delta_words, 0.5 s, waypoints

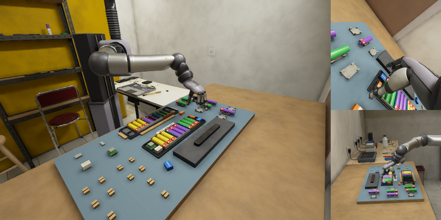R 124 272 589, 0 100 0, 73 0 -68, 54, tips 12 -6 104, 13 84 105, 5 37 62, -8 33 55. Base. Camera 350, -2 44 90, 100 4 0

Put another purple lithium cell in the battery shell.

R right 144 down 9 away 23 tipaway 0 open 1t500500500i500500500m500499500r500500500 B500500500
